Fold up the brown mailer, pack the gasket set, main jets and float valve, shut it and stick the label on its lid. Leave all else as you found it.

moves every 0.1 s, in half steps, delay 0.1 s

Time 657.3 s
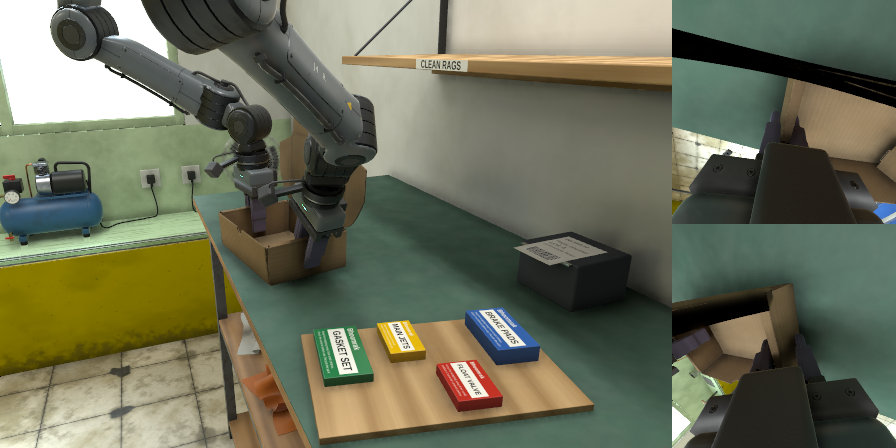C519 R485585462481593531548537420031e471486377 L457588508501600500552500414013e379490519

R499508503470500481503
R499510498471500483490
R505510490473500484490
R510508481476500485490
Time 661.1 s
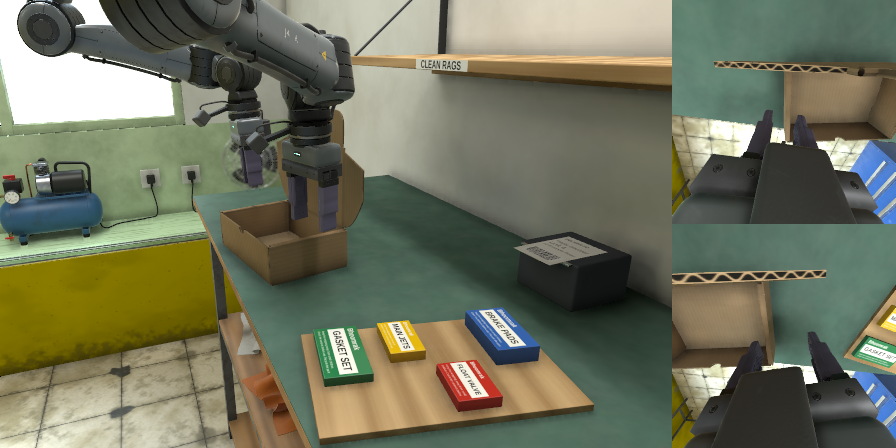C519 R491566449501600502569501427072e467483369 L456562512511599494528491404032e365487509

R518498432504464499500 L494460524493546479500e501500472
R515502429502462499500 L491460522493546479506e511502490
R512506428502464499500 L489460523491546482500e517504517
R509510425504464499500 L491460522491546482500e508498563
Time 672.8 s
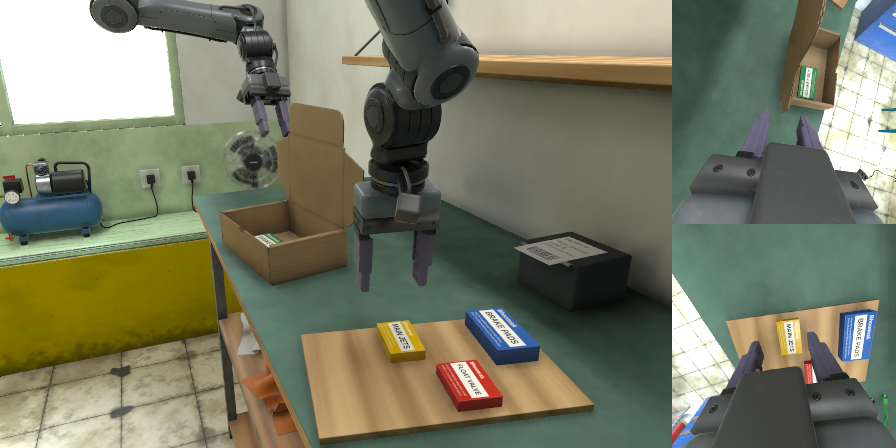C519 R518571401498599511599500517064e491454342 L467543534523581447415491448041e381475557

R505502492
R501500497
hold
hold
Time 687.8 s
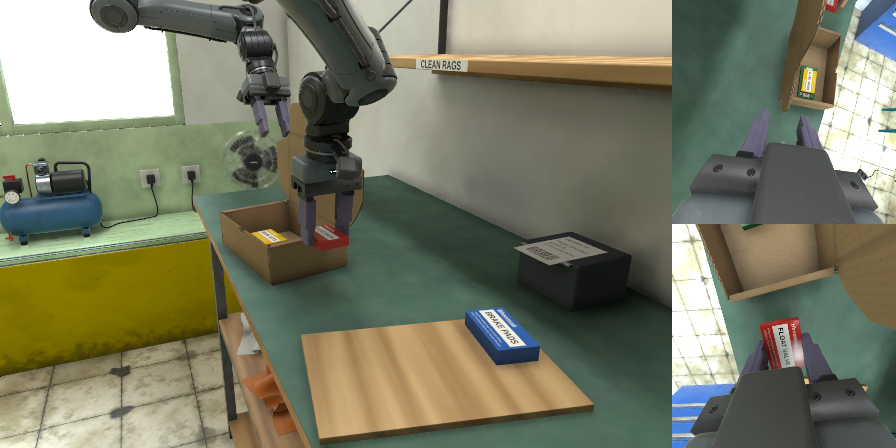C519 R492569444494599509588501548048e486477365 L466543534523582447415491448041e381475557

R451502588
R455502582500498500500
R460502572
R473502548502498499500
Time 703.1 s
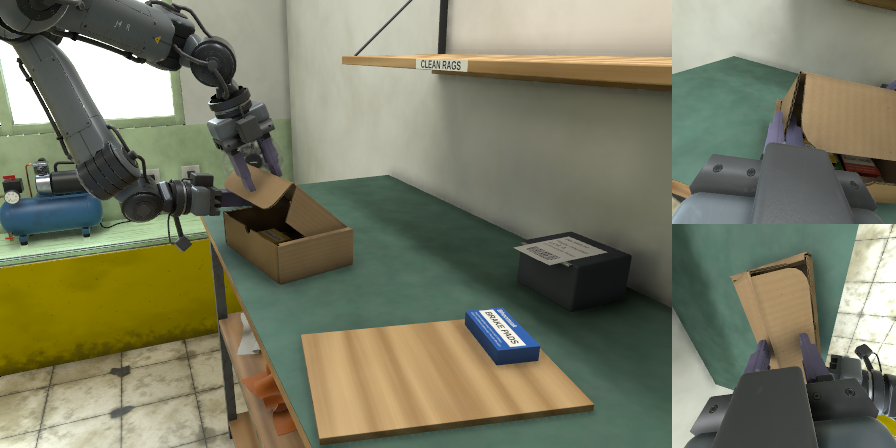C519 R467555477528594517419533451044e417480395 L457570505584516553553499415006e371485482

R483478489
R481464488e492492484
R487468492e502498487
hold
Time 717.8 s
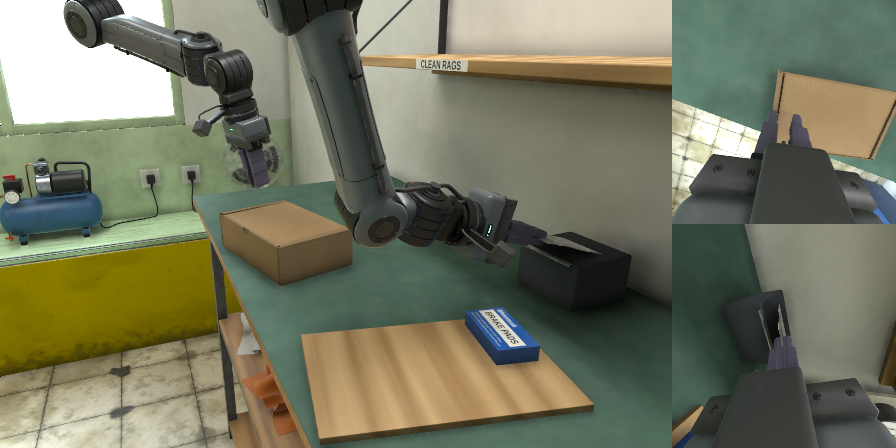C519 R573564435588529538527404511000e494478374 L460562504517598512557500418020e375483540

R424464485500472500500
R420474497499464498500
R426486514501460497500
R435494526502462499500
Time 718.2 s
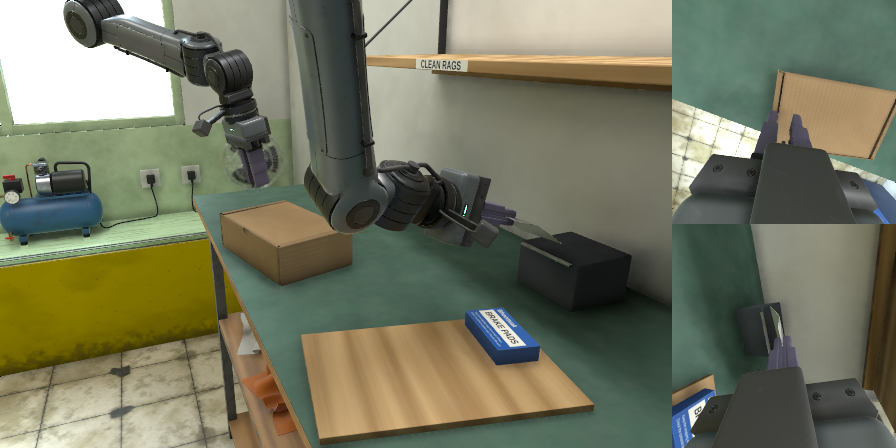C519 R559557432579530553524405517000e495471362 L460562504517598512557500418020e375483540

R438498533500462500500 L501500502
R438500535500462500500
R438500533500462500500
R436500534500462500500
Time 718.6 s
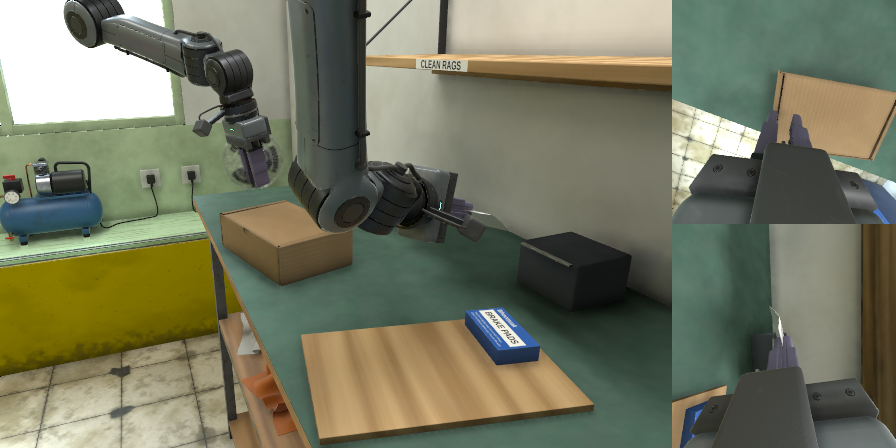C519 R543556439558529576518404524000e498467358 L460562504517598512557500418020e375483540

R437500531500462500500e520488503
R437500531500462500500
R436500529500462500500
R434500528500462500500
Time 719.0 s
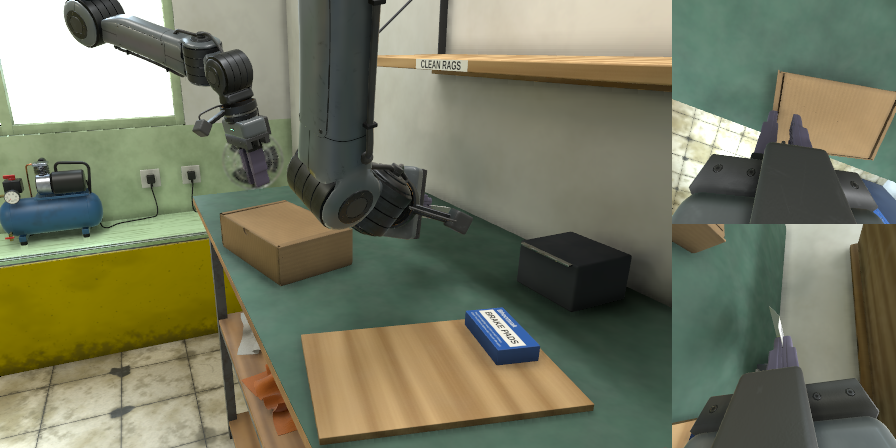C519 R528556446535530589510404528000e502464359 L460562504517598512557500418020e375483540

R434500530500462500500
R436500529498462501500
R435500527498462501500
R435500526500462500500
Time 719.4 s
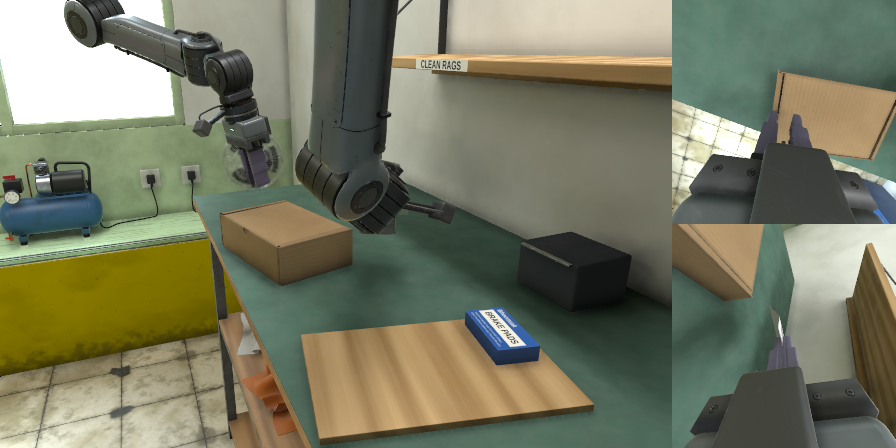C519 R516556451511530595503405530000e505463360 L460562504517598512557500418020e375483540

R433500526500462500500
R434500528500462500500
R435500532498462501500
R433502539498462501500
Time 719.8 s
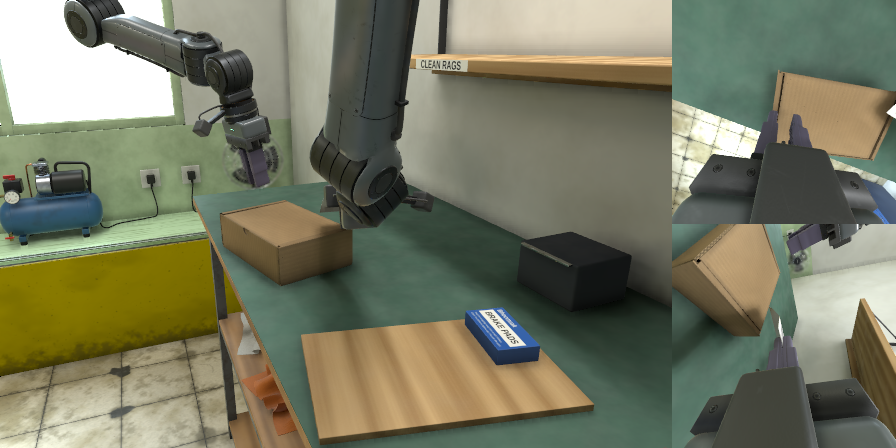C519 R499556458481530593493405530000e512461366 L460562504517598512557500418020e375483540

R433504550500462500500e531506557
R433506562500464500500e529512570
R440508568498466501500
R446508564498470501500
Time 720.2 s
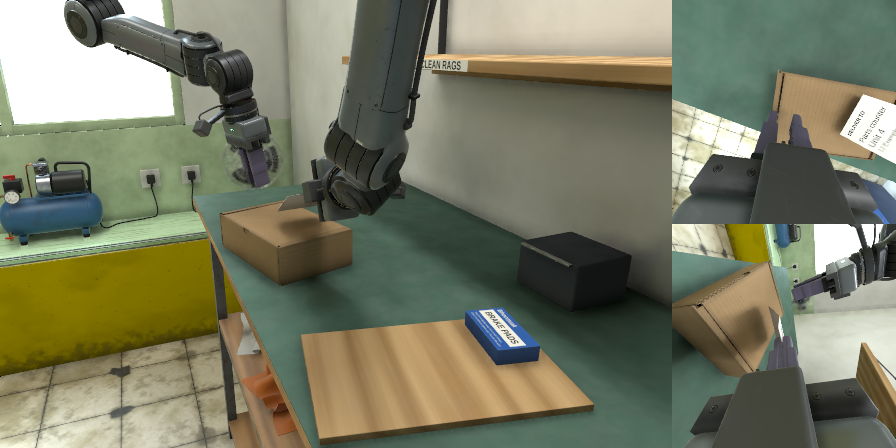C519 R484557469456531585485405527000e517464380 L460562504517598512557500418020e375483540

R462504543500478500500
R480502522500488500500
R494502506
hold
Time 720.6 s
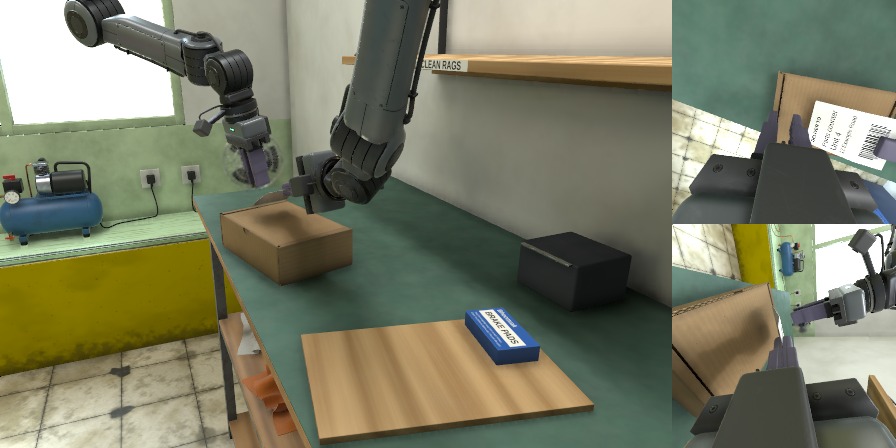C519 R477558477445531578482405525000e519465388 L460562504517598512557500418020e375483540

R500500500
hold
hold
hold
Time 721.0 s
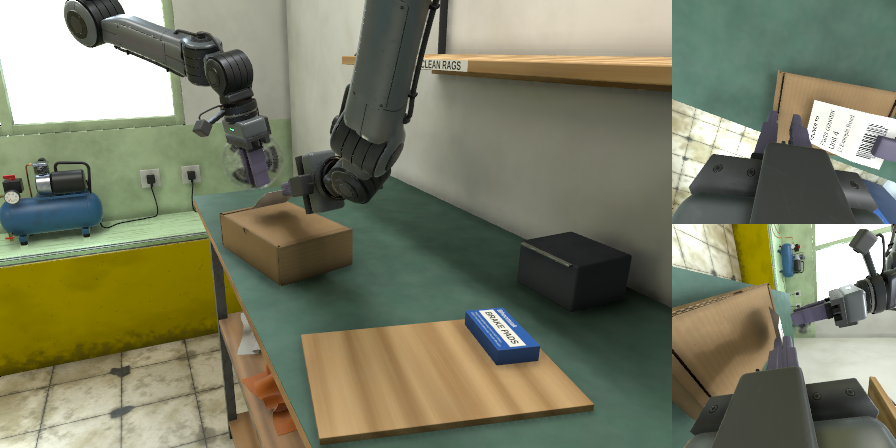C519 R477558477445531578482405525000e519465388 L460562504517598512557500418020e375483540

R500520500 L512506479500500500494
R500540500 L522510460500498500489
R501540496 L527510452
R504532494 L525512453500500500487
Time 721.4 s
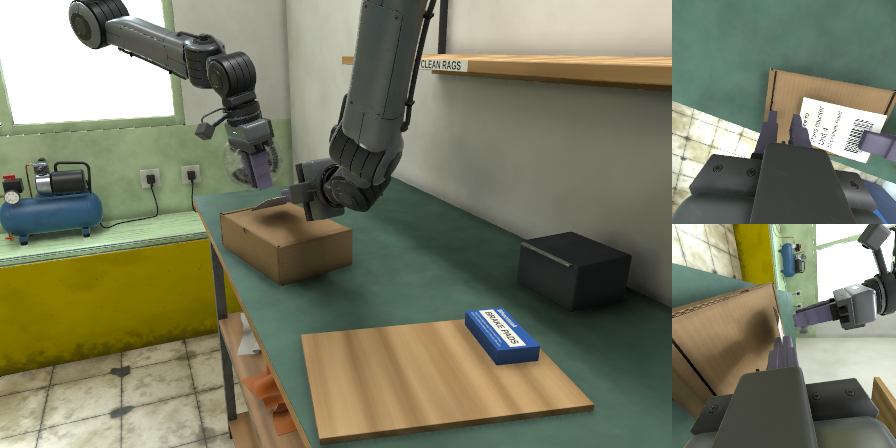C519 R477564477445531578482405525000e515469391 L463564499517598512558500418015e382485538

R506528494 L525514453500500500500
R505526492 L527516456
R505524492 L524524460
R504522494 L520532467e542506481
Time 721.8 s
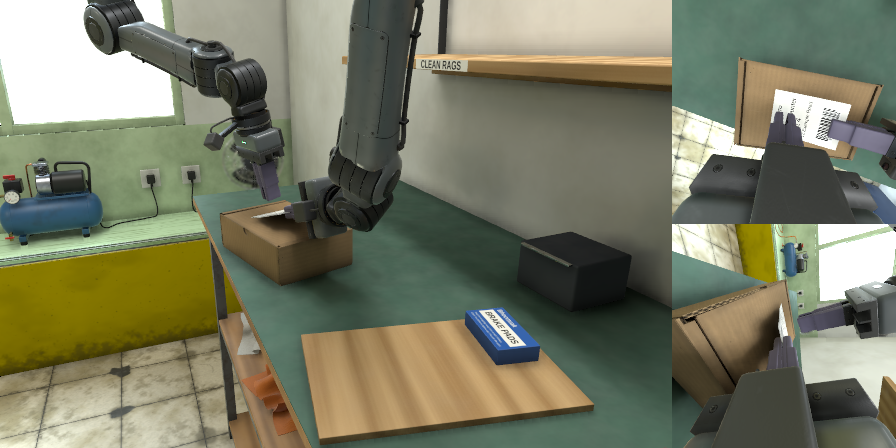C519 R478569476445530578482405525000e512472392 L469567490517598512558500418005e388487534

R501514497 L512532481
L505528496500498500500
L500524500
L500518500500500500500
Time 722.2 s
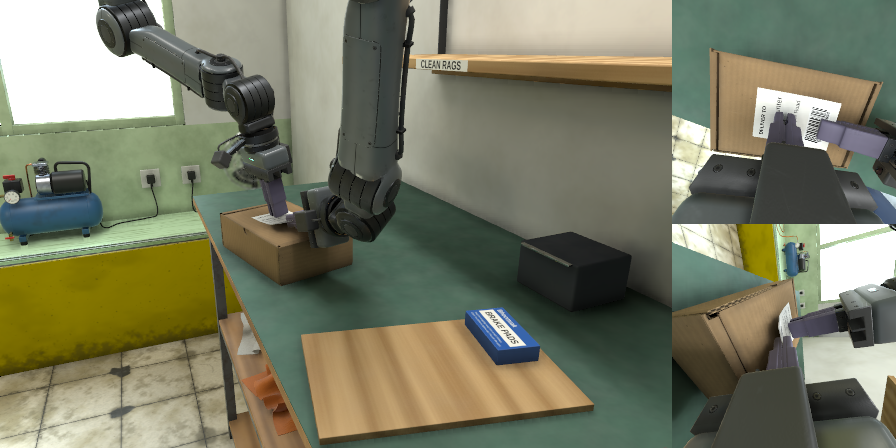C519 R479572475445531578482405525000e510474394 L472574485517598512558500419004e395488530

L498516501
R500496500
hold
hold
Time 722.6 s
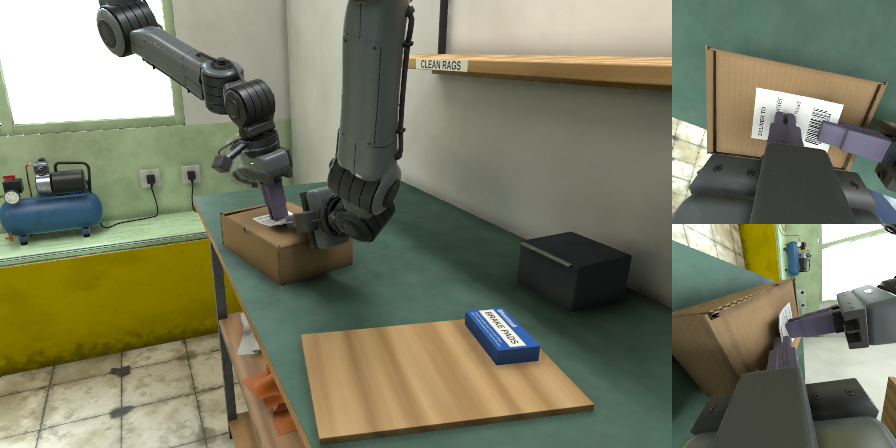C519 R479573475445532577481405525000e510474394 L472574485517598512558500419004e395488530

R500492500501500502510
R500490500501500502511
hold
hold
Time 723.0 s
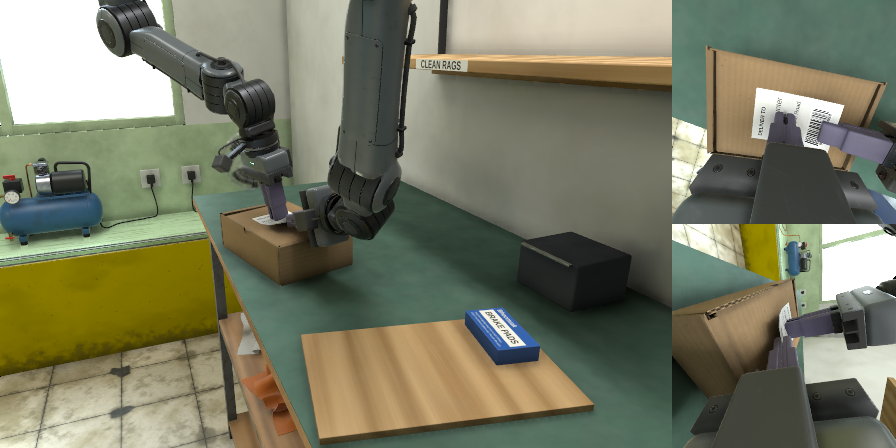C519 R479572475445532577480405525000e511473393 L472574485517598512558500419004e395488530

hold
R502500493
R509500484499500503500
R521496469499500503507
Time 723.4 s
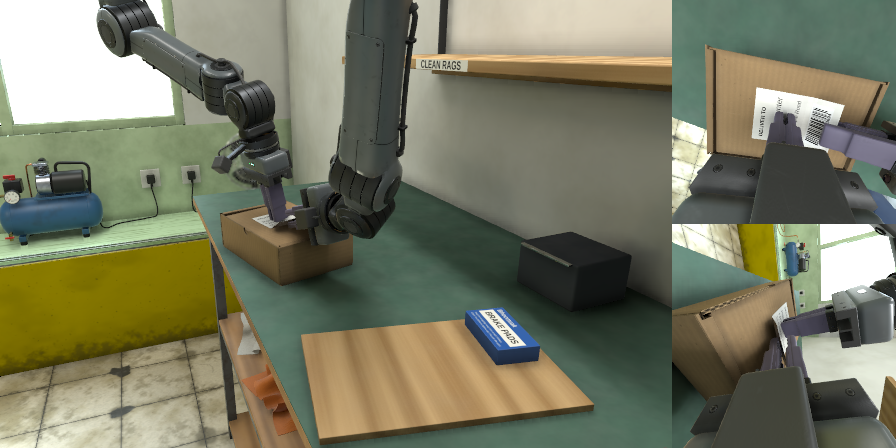C519 R479571475445531577481405525011e511473392 L471575485517598512558500419004e395488530

R534482452
R542470438500500500511 L500508500500500500521
R547458430
R548450427500500500511 L500510500502500499540
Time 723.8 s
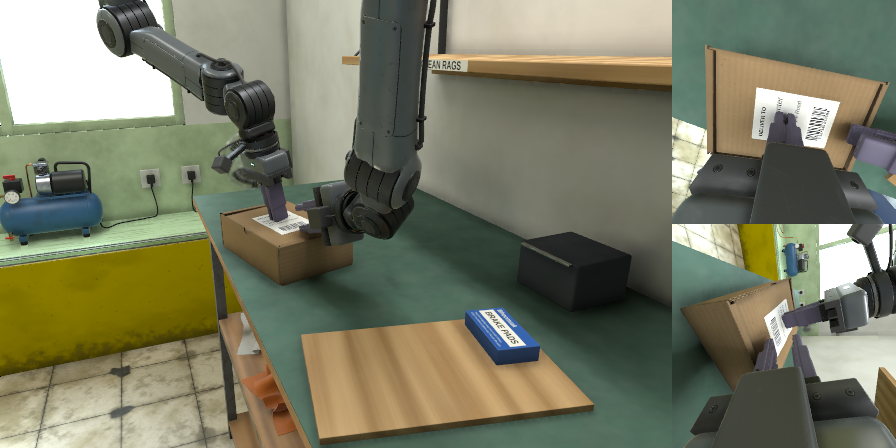C519 R486568466445531577482405525029e515468386 L471575485517598512558500419004e395488530

R550446427 L502510499502500499540
R548450432 L503510497500500500540
R529470458 L504510492500500500540
R509490484 L504510488500500500540
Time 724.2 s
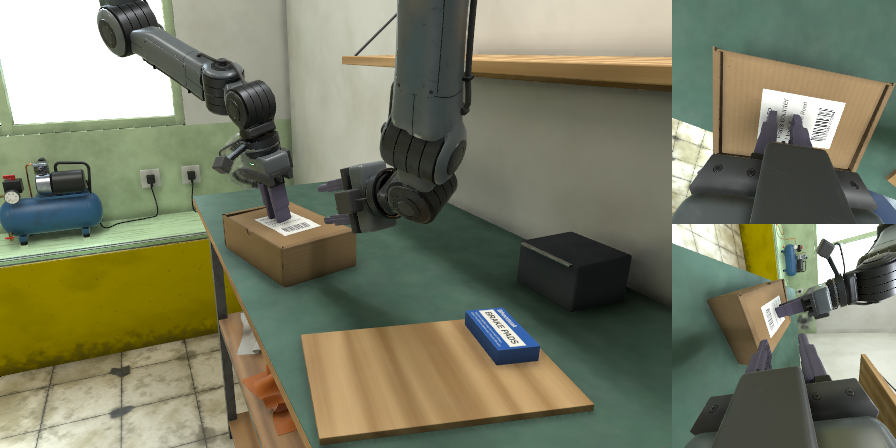C519 R498556449445531578482405525040e522455372 L472575485517598512558500419035e396488529

L503510490500500500540
L502510493500500500535
L502508493
L499508498
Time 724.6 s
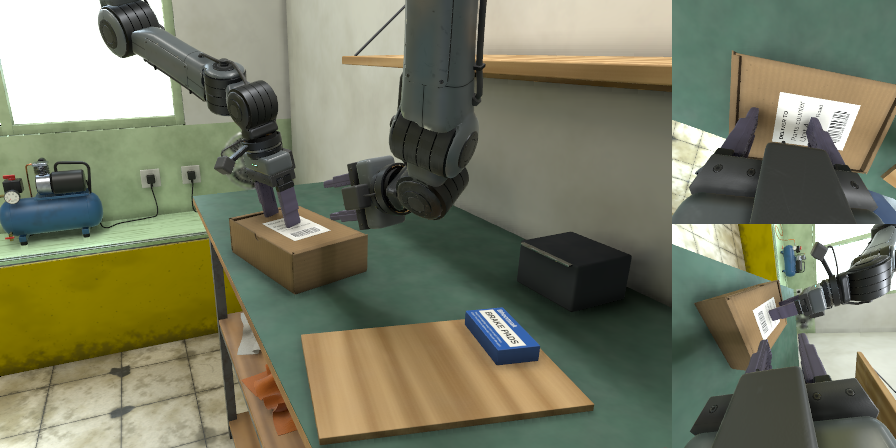C519 R498555448445531577482405525040e522455372 L474575483517598511558499419084e397488528

hold
hold
hold
L507498489502500499478
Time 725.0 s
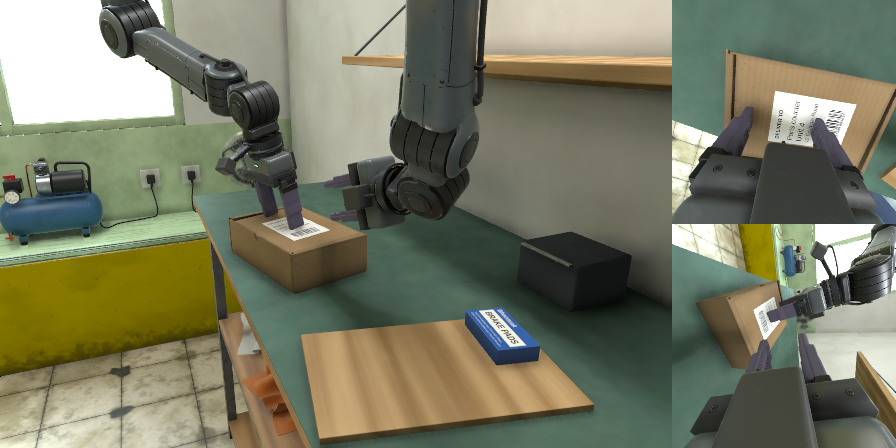C519 R498555449445531577482405525040e522455372 L474575483517598511558499419084e397488528

L517488477503500501468
L529490462
L530500459500500500500
L518512472
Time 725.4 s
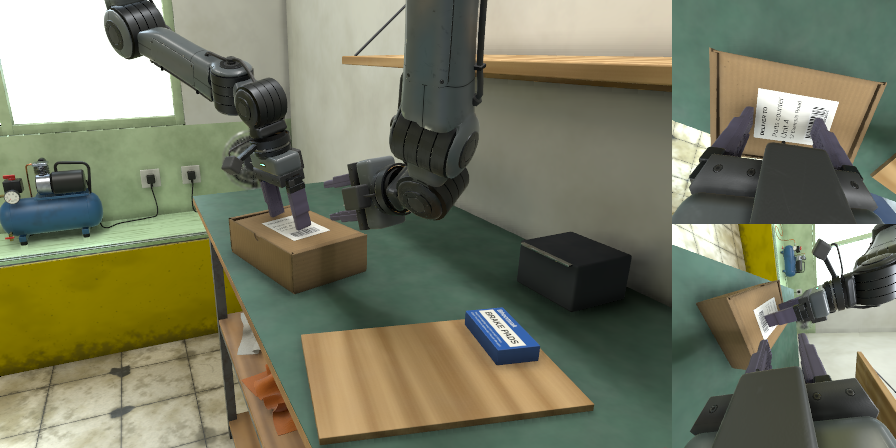C519 R498555448445531577482405525040e522455372 L479574476517598512558500419069e403489522

L507518491500500500493
L502512499
hold
hold
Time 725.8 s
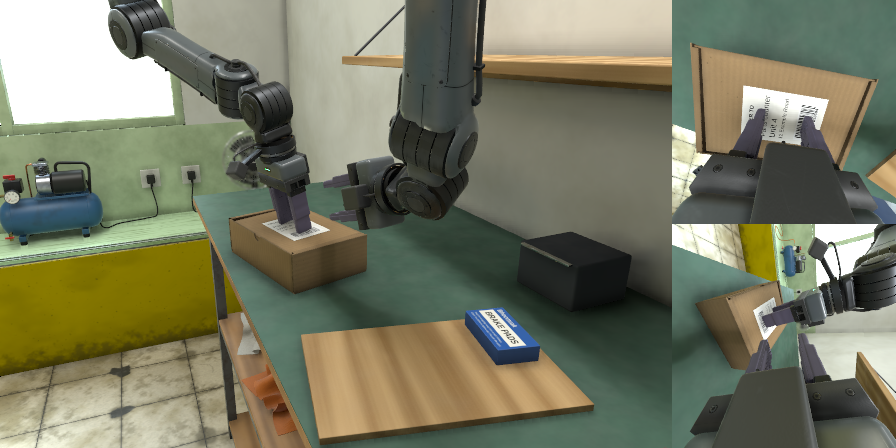C519 R498555449445531577482405525040e521455373 L480575474517598512558500418061e405489521

L499512503500500500514
hold
hold
hold
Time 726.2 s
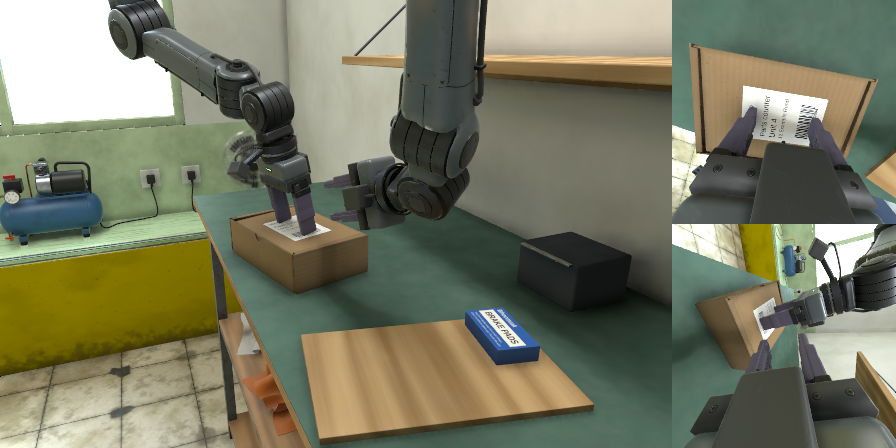C519 R498555449445531577482405525040e522455372 L480575474517598512558500418075e405489520

L495512504502500499513
hold
hold
L495512504500500500500
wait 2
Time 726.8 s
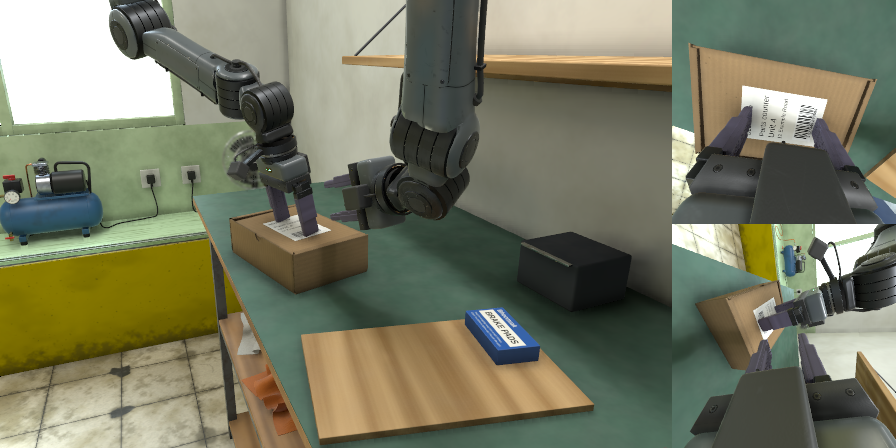C519 R498555449445531577482405525040e522455372 L480575474517598512558500418087e405489521

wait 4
R504494488500500500513 L486474509500500500503
R509486478500500500527 L474440516500500500504
R509482473 L454436525
R512482474500500500540 L432454535
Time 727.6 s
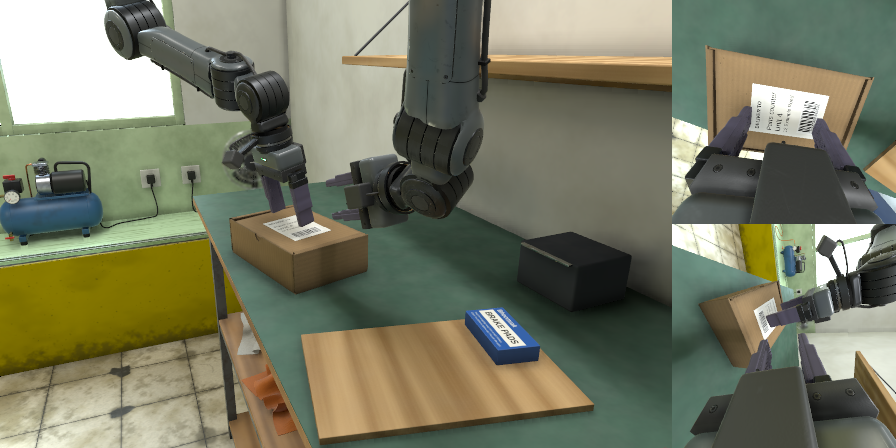C519 R499553445445531577482405525041e522452370 L477567476517598512558500418091e397489526

R510484475 L420464544
R512484474502500499531 L418466544500500500503
R510484475 L425466540
R509486478 L433472533
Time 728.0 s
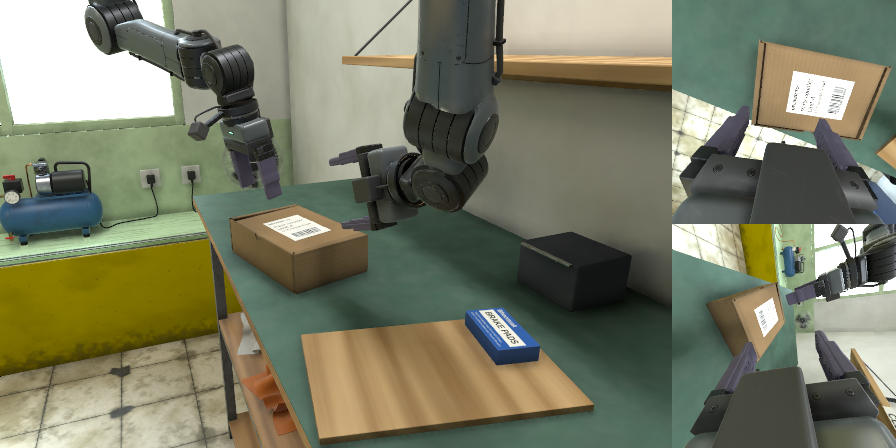C519 R502549440445531578482405525094e523448366 L460559485517598512558500418094e382485539

R505492485 L455482523
R504496492 L477490513
L493496505
hold
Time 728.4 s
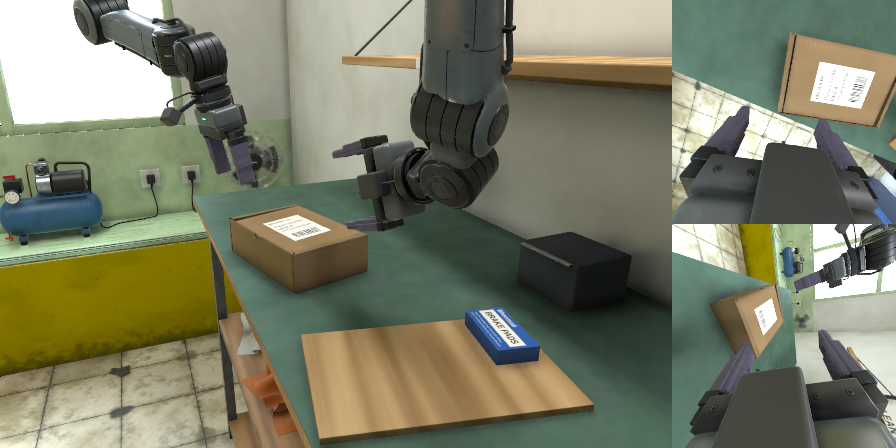C519 R503548437445531578482405525094e523446364 L451555489517598512558500418094e378482544

hold
hold
hold
hold
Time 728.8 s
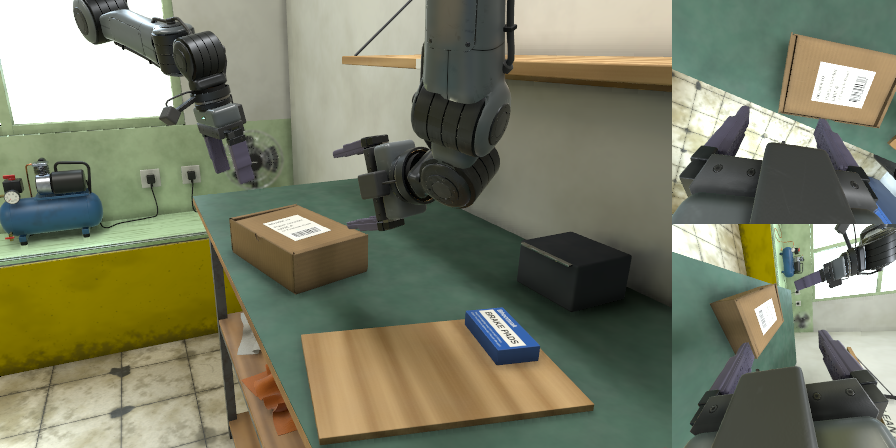C519 R503548437445531578482405525094e523446364 L451555489517598512558500418094e378482544

hold
hold
hold
hold
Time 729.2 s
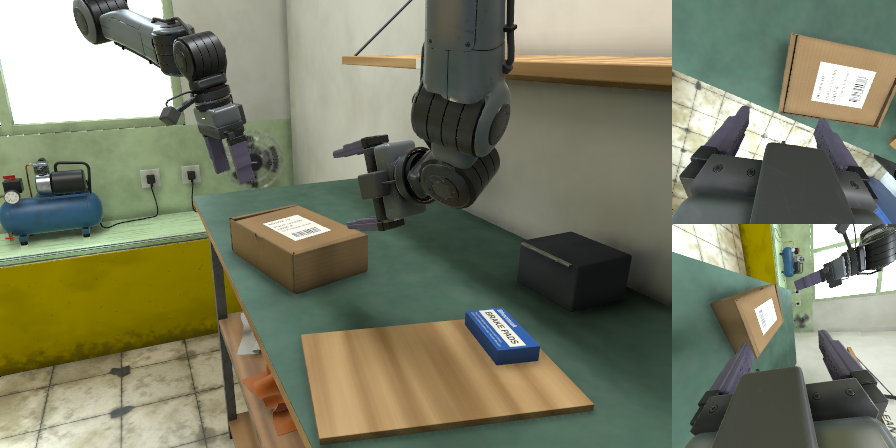C519 R503548437445531578482405525094e523446364 L451555489517598512558500418094e378482544

done
